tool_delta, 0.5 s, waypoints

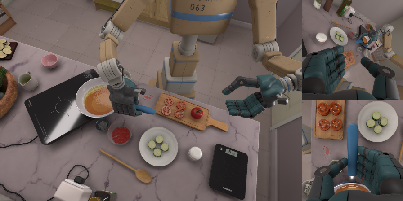R -55 761 378, 30 95 -10, -32 0 -95, 25, tips 0 -26 179, 43 24 183, 14 24 183, -14 24 183, -43 24 183. L 368 605 344, -86 50 -7, -45 -70 55, 52, tips 0 40 180, 43 -38 183, 14 -38 183, -14 -38 183, -43 -38 183. Camera 879, 4 88 48, 100 -5 0

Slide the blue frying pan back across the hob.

R500500499499500501485t500521492i500492497m500492497r500492498l500492497 L500500500500500500501t500499500i500501500m500499500r500499500l500501500
